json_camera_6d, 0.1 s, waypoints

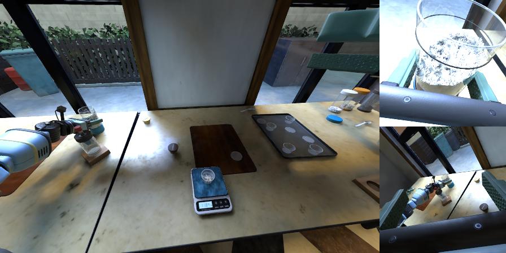R 169 -95 157, -75 -36 55, 63 -15 76, 110. L -538 -38 715, 21 -30 93, 97 15 -18, 66. Base. Head 7 39. Camera 496, 0 -78 -63
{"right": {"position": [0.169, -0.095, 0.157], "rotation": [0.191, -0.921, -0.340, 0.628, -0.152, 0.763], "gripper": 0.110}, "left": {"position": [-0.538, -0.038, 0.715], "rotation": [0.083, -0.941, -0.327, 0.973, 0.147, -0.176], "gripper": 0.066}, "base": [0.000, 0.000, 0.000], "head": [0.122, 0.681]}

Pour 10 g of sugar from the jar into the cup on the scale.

{"right": {"position": [0.170, -0.095, 0.156], "rotation": [0.190, -0.922, -0.338, 0.629, -0.150, 0.763], "gripper": 0.110}, "left": {"position": [-0.538, -0.036, 0.715], "rotation": [0.084, -0.941, -0.327, 0.973, 0.147, -0.175], "gripper": 0.055}, "base": [0.001, 0.000, 0.000], "head": [0.118, 0.684]}
